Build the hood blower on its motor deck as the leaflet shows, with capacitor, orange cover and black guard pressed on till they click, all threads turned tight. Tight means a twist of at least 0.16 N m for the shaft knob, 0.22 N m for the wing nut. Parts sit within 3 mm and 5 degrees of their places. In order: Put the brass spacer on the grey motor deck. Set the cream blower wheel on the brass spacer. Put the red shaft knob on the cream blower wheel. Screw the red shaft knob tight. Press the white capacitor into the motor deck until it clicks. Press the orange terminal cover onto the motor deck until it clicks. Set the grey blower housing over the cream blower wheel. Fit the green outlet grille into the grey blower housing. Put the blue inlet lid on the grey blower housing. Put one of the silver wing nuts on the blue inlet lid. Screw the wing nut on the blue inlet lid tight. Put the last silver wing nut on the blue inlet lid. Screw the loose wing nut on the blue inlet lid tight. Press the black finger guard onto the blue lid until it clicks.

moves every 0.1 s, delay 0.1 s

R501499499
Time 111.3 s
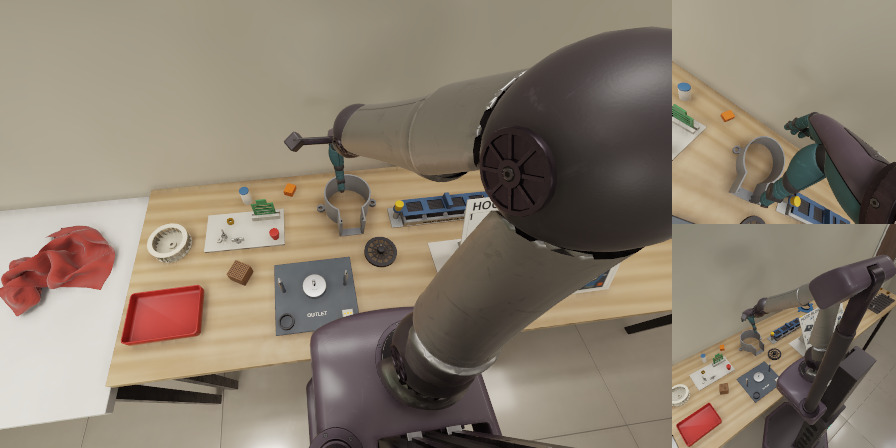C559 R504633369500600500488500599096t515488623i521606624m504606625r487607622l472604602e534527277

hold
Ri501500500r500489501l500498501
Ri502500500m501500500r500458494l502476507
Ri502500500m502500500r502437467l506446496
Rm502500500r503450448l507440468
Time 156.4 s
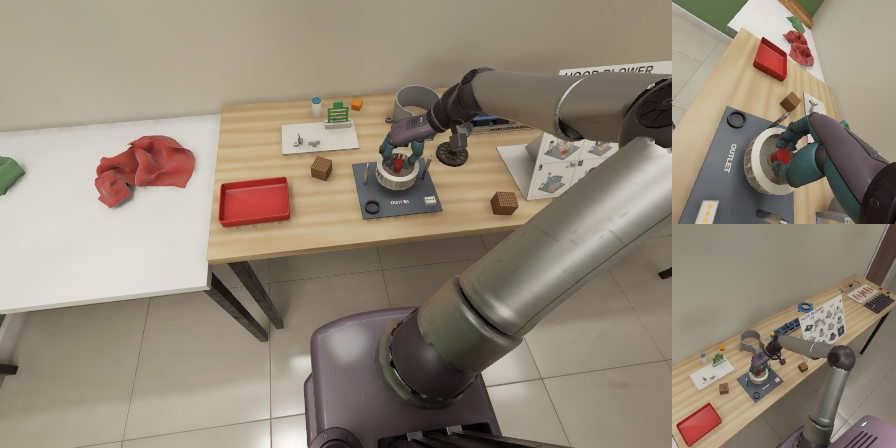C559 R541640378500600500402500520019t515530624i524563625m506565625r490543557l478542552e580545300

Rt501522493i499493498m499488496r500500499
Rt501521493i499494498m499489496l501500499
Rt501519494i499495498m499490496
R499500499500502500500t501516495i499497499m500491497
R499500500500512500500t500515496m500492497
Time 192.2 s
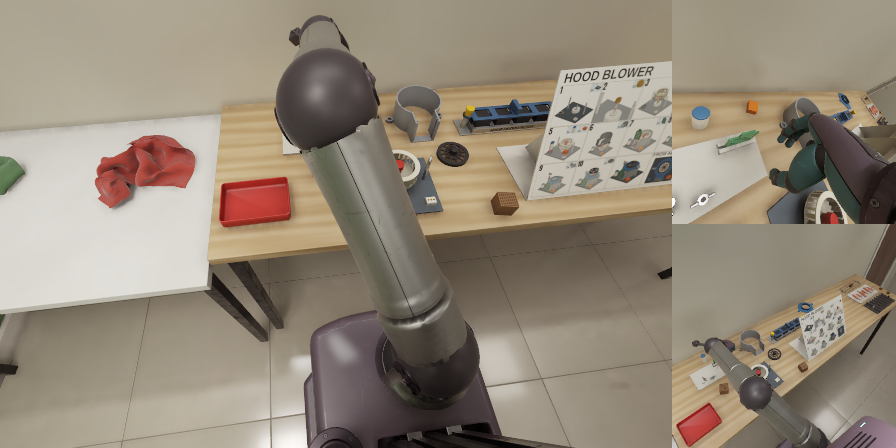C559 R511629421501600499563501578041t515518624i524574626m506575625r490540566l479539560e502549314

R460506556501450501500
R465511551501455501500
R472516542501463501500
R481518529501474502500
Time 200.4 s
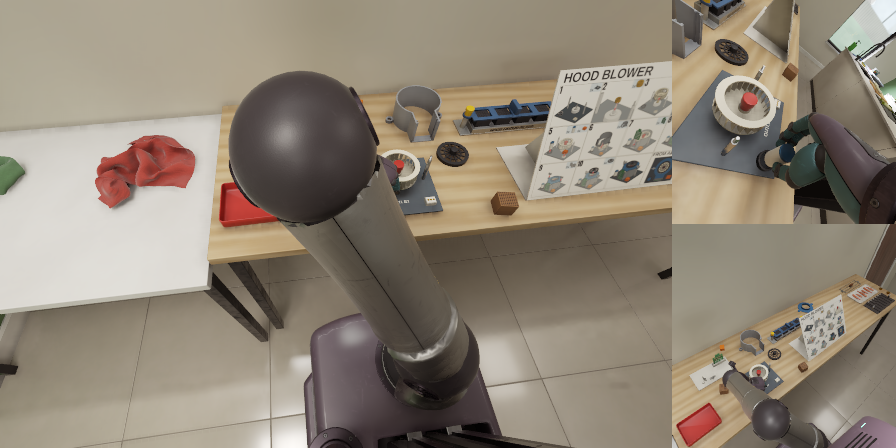C559 R526643358499600499599501487020t514529624i524564625m506564625r490543556l478541551e497538288

R501511500
R501507499
hold
hold
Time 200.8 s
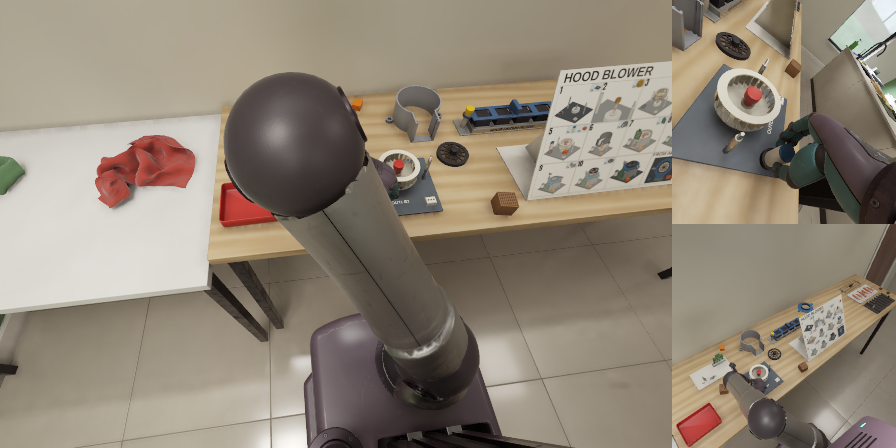C559 R526647358499600498599501487020t514529624i524564625m506564625r490543556l478541551e496540290

hold
R500501499500500499500t503523492i498488496m500490496
R500503499t505537483i497481493m500483493r500500501l500500501
R500505499500500498500t507544477i497477491m499479490
R500506500i497476490r499500500
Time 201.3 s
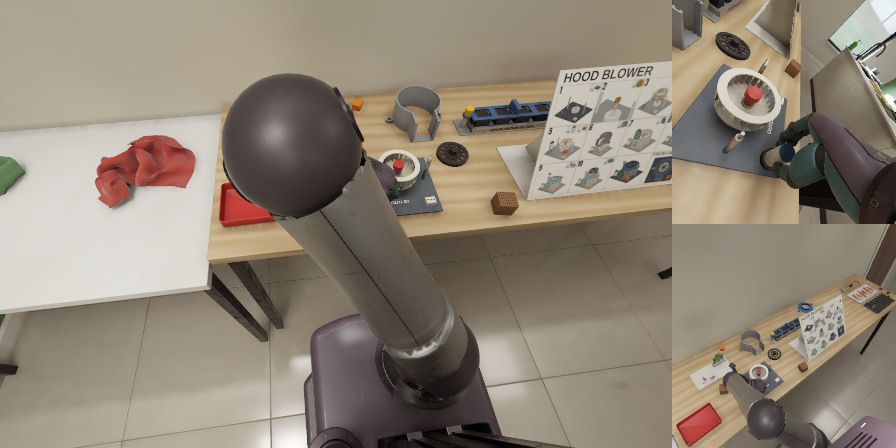C559 R525647358499600498599500487020t514530624i524564625m506564625r490543556l478541551e495541291

R500506500500500498500m500478489l500500499
R500507500t506539480i494477491m502482491
R500507500500500498500t505535483i492481493m501483492
R500508501t506529488i492483494m498484493r500501499
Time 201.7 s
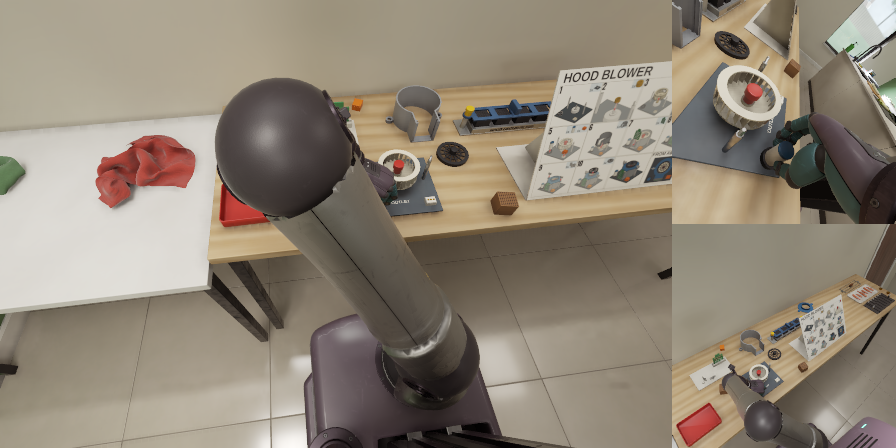C559 R525648358502600498599498486017t513532623i529563625m508565625r489543556l478541551e493542292

R500509499500500498500t508524491i494485495m500485494
R500511499500500498500t508522492m500486495
R500512499499500498500t506522493i496486496
R500512499t506523491i496485495
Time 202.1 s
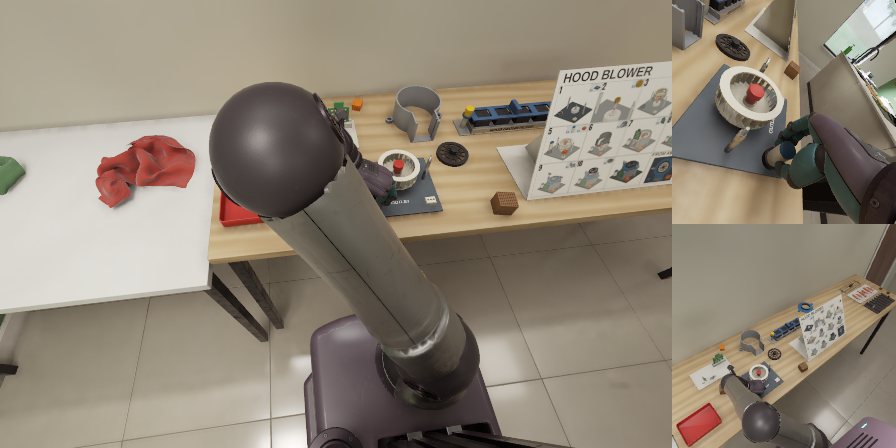C559 R525649359504600498599496487018t512532623i525565625m505565625r490543556l478541551e492543292

Rt506528489i496483494m500484494
R500509500500500500500t506530487i496481493m500483492
Rt507532486i496480493m500482492
Rt507533486
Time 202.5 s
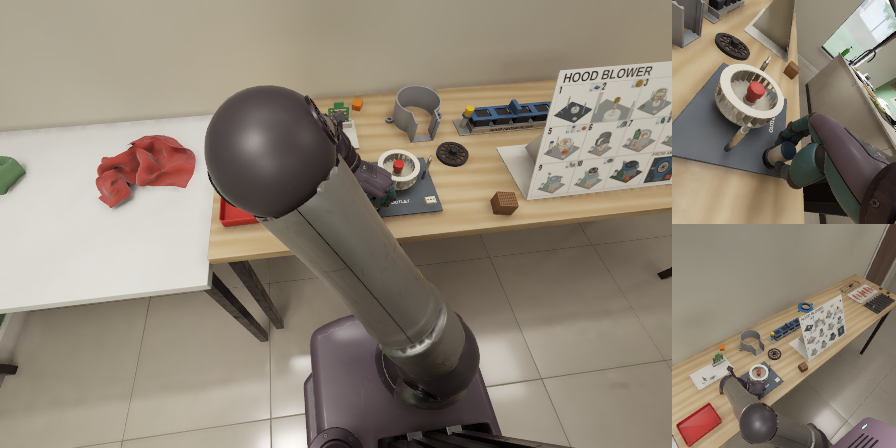C559 R525650358505600497599494486018t512532623i525565625m505564625r490543556l478541551e490544293

Rt507533485m501481492
hold
R501507500m500482492
R501504501500500502500
R502501501500500503500t507532486
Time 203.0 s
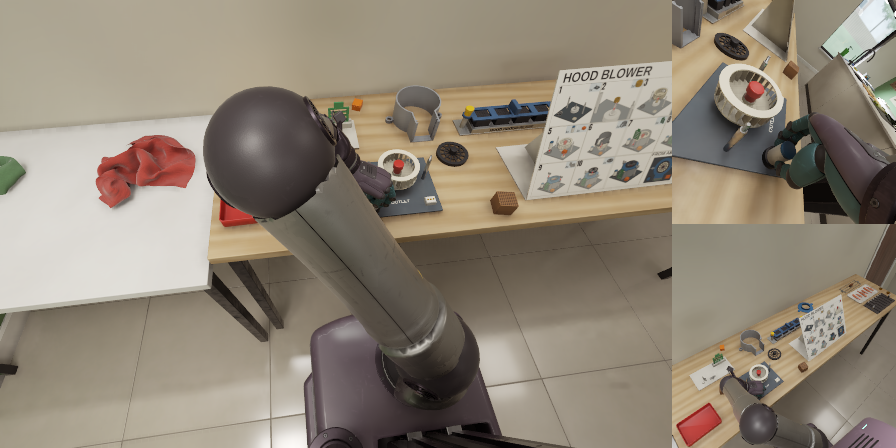C559 R525650358506600497599494486017t512532623i526564625m505565625r490543556l478541551e490544293

R503499500500500504500t507531486i495481493
Rt503516495i497490498m501491497
R502499500t500501500i501500500m501500500
R502498500i500499500
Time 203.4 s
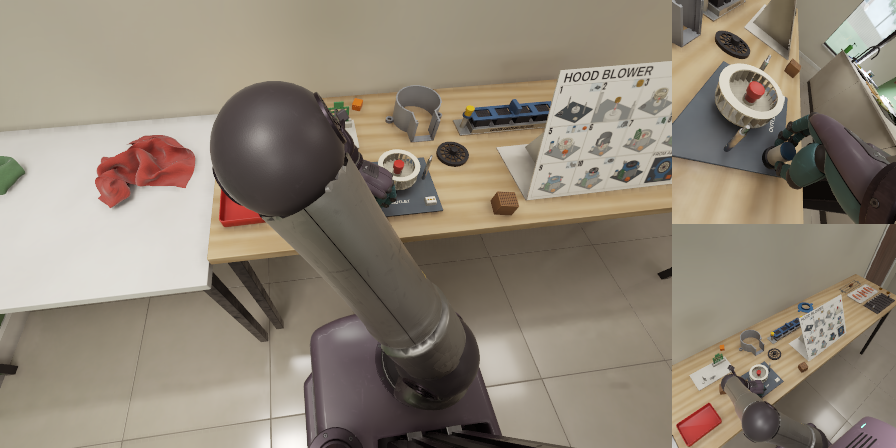C559 R525650358502600497599497486018t512531623i526565626m504565625r490543556l478541551e492543292

R501497500i500499500m500499500
hold
R501497500
Ri499498499m500498499
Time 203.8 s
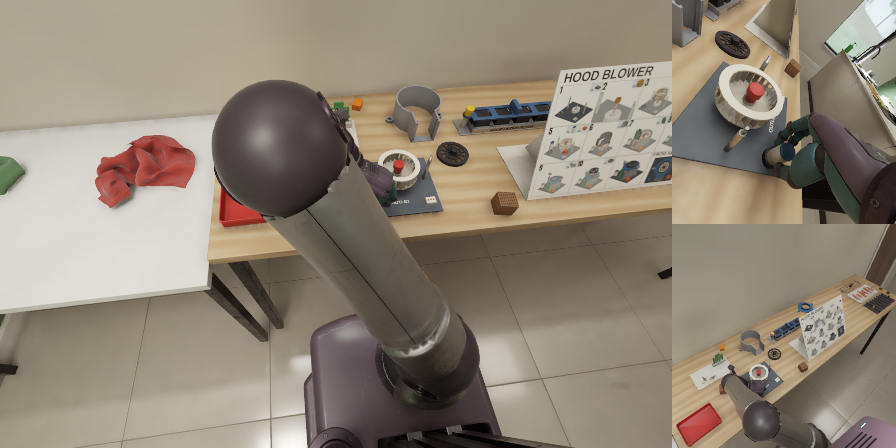C559 R525649358502600497599498486021t511530623i527566626m504566626r490543556l478541551e493542292

Rt501504499m500497499
Rm500497498
Rt501505498
Rt503501500i498497499m501498499r500499505l500500504
Rt501500500i499499500m501499500r500499502l500500501
Rt500499500i500501500m500501500r500500499l500500499
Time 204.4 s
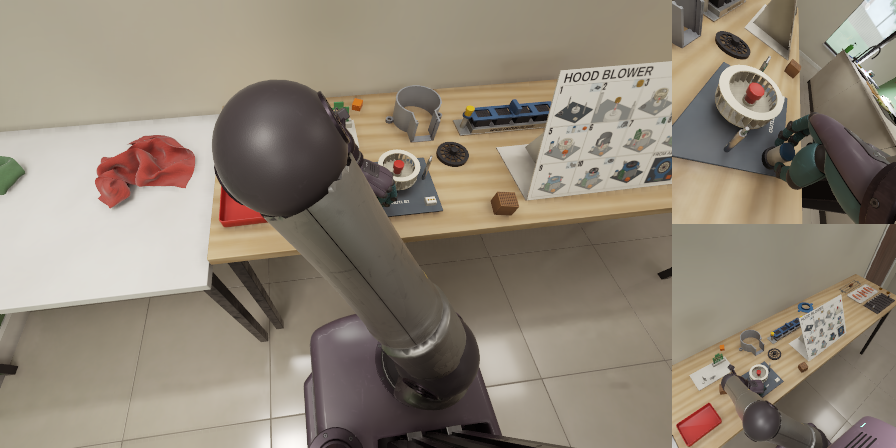C559 R525649358502600497599498486022t512529623i526565626m504566626r490543558l478541553e493542292

Rt499497500i501503500m499503500r500500498
Rt499495500i501505500m499505500r500501498
Rt501494501i499507500m501506500r500500502l500500502
Rt503495501i498504500m502503500r501497504l501499503
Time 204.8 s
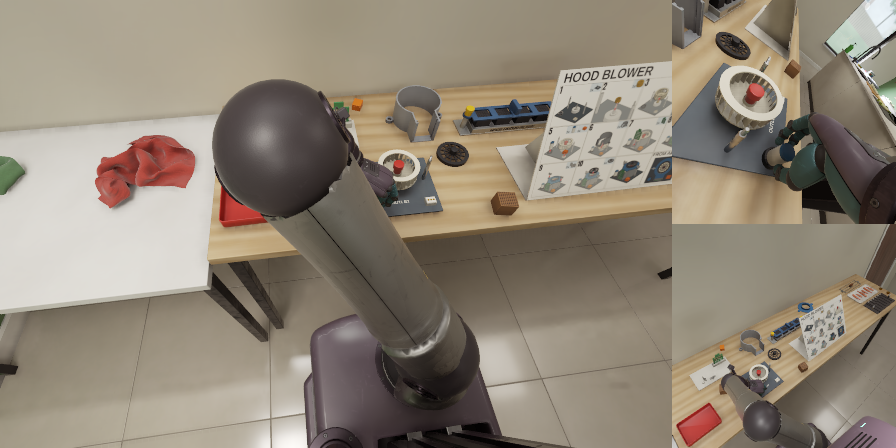C559 R525649358502600497599498486032t511524624i526571626m504572626r490543557l477541551e493542291

Rr500498506l501498506
Rt502499500r500499503l501499503
Ri499500500r500500502
Rr500500502l501500502
Rl500500503
Rr500500502l500500502
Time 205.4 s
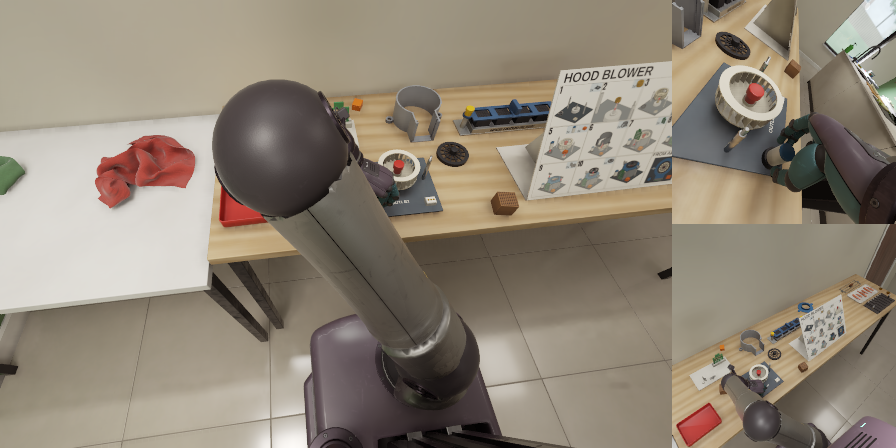C559 R525649358502600497599498486036t514522624i524573626m506573626r490541563l478540556e493542292

Rr500500502l500500502
hold
Rr500500502
hold
R501494499
R501485499
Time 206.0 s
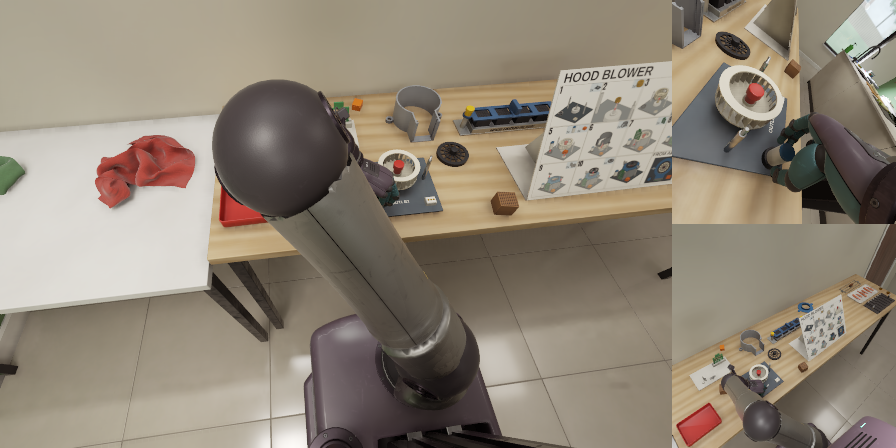C559 R525649358502600497599498486036t514522624i524573626m506573626r490541566l478540559e493542292

R501472504500498500500
R501459512500494500500
R500457529501488500500t501493500i500506499m500506499
R500463548501480501500
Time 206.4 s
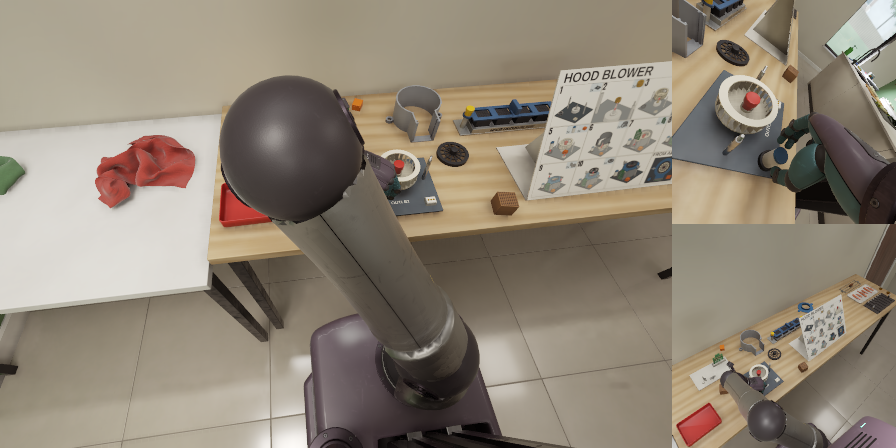C559 R525642359502600497599497488036t514522624i524573626m506573626r490541566l478540559e496539289

R499476565501474501500i500504500
R499486574500470501500t500498500
R499493577500468500500
R499497578501467500500
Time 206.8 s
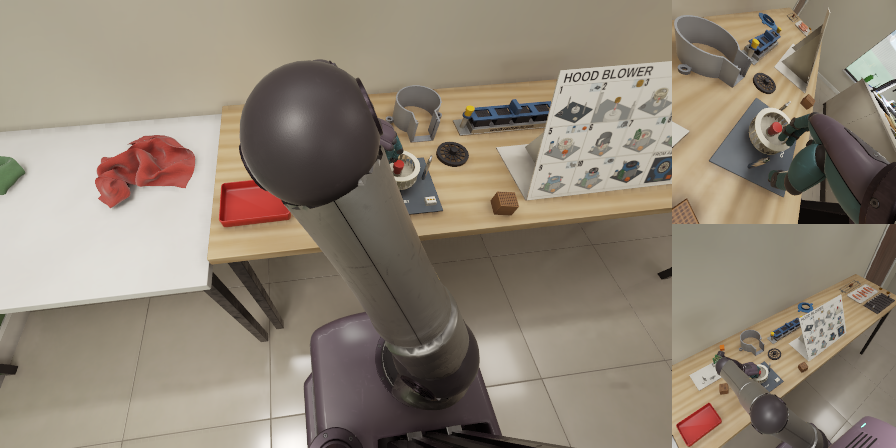C559 R524632378502600498599499514048t515515624i524578625m506578625r490541566l478540559e498540293

R499499578501467501500
R499499578501467501500
R499500579501467501500
R499500579501467501500
